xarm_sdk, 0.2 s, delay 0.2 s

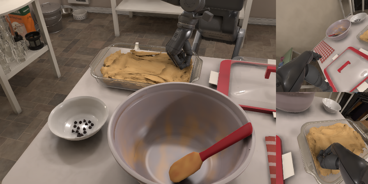R 518 34 16, -5 33 -94, 76 -60 -25, 0, tips 35 67 97, 21 42 63, 5 40 63, -9 38 59, -22 37 55. L 457 400 320, 0 0 -100, -100 0 0, 96, tips 15 12 123, 21 -106 124, 4 -106 125, -13 -107 122, -28 -104 102. Base. Camera 1280 257 558, -68 -37 -64, -44 90 -6
right.set_servo_cartesian([517.6, 33.9, 15.8, -165.0, -12.6, 48.1])
right.set_gripper_position(0)
right.move_thumb(35.0, 67.5, 97.1)
right.move_index(20.5, 41.9, 63.1)
right.move_middle(5.3, 39.7, 63.5)
right.move_ring(-9.4, 38.1, 58.7)
right.move_little(-22.3, 37.1, 54.9)
left.set_servo_cartesian([456.6, 400.1, 320.3, -180.0, -0.1, -90.0])
left.set_gripper_position(850)
left.move_thumb(15.0, 12.0, 123.1)
left.move_index(21.1, -105.7, 124.2)
left.move_middle(4.0, -106.2, 125.3)
left.move_ring(-12.5, -106.9, 121.5)
left.move_little(-28.1, -104.4, 102.2)
base.move(0.0, 0.0, 0.0)

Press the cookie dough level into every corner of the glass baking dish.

right.set_servo_cartesian([505.7, 42.7, -5.2, -164.5, -11.7, 48.1])
right.move_thumb(34.1, 65.2, 102.0)
right.move_index(20.5, 41.8, 63.2)
right.move_middle(5.5, 40.4, 63.5)
right.move_ring(-10.5, 37.1, 58.6)
right.move_little(-22.2, 37.1, 54.9)
left.set_servo_cartesian([457.6, 400.9, 319.0, -180.0, -0.1, -90.0])
